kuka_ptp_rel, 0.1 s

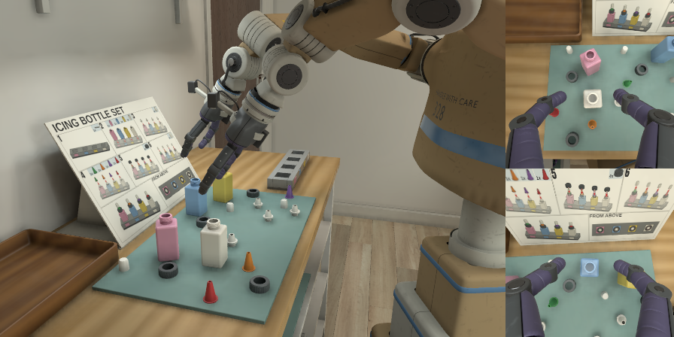R joints 110 -4 -121 47 -71 3 -103, 625 -194 180, 49 -24 -84, -43 -90 0, 63, tips 0 -40 146, 0 40 146. L joints 119 1 -121 77 -49 4 -118, 572 49 183, 52 -18 -84, -32 -95 1, 61, tips 0 39 146, 0 -39 147. Torso joints 459. Base. Camera 540 742 425, -6 -95 -30, -100 6 0

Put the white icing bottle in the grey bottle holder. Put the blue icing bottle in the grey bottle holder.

R: PTP_REL {A1 -1.18, A2 0.42, A3 -0.10, A4 0.94, A5 0.85, A6 -1.24, A7 0.81}
R: GRIP(63.7)
L: PTP_REL {A1 -1.42, A2 -0.17, A3 -0.50, A4 0.14, A5 0.76, A6 -1.41, A7 0.11}
